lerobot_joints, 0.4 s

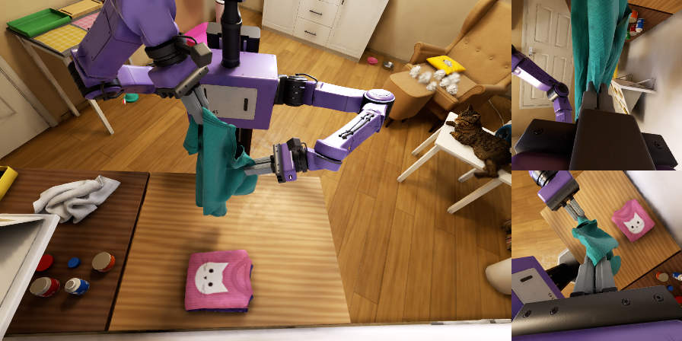R joints 121 20 116 72 -12 -140 -121, 450 -34 536, 14 35 -93, 90 -44 -3, 7. L joints 120 64 72 112 -2 -56 130, 461 77 370, 2 -94 -35, 100 3 0, 6. Torso joints 668. Base. Camera 817 48 883, -56 8 -82, -1 100 10
{"right_j1.pos": 121.2, "right_j2.pos": 20.4, "right_j3.pos": 116.1, "right_j4.pos": 72.2, "right_j5.pos": -12.1, "right_j6.pos": -140.5, "right_j7.pos": -121.0, "right_grip.pos": 7, "left_j1.pos": 120.2, "left_j2.pos": 64.0, "left_j3.pos": 72.0, "left_j4.pos": 112.1, "left_j5.pos": -1.9, "left_j6.pos": -55.8, "left_j7.pos": 130.4, "left_grip.pos": 7, "t1.pos": 667.9, "forward.pos": 0.0, "left.pos": 0.0, "turn_left.pos": 0.0}

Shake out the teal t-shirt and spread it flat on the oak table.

{"right_j1.pos": 121.0, "right_j2.pos": 18.9, "right_j3.pos": 116.5, "right_j4.pos": 71.3, "right_j5.pos": -12.6, "right_j6.pos": -141.3, "right_j7.pos": -123.1, "right_grip.pos": 7, "left_j1.pos": 125.5, "left_j2.pos": 66.2, "left_j3.pos": 70.1, "left_j4.pos": 111.0, "left_j5.pos": -4.4, "left_j6.pos": -62.9, "left_j7.pos": 136.7, "left_grip.pos": 6, "t1.pos": 667.9, "forward.pos": 0.0, "left.pos": 0.0, "turn_left.pos": 0.0}
